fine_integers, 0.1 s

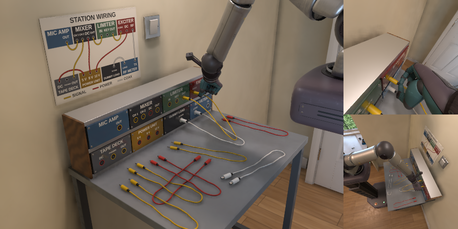R 643 -218 126, 40 7 -91, 15 -99 -1, 0, tips 17 39 106, 19 51 108, 7 45 63, -10 43 56, -22 42 51. Base. Camera -76 785 594, 61 -68 -41, -76 -65 -3
64278,-21773,12616,-30290,-2256,-6454,0,1672,3903,10634,1911,5149,10794,687,4541,6263,-979,4322,5588,-2161,4152,5081,0,0,0

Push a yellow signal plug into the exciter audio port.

65340,-21549,12922,-30262,-2318,-6528,0,2134,6145,9063,2413,3128,9100,686,4540,6275,-1023,4310,5519,-2156,4202,5052,7,1,1
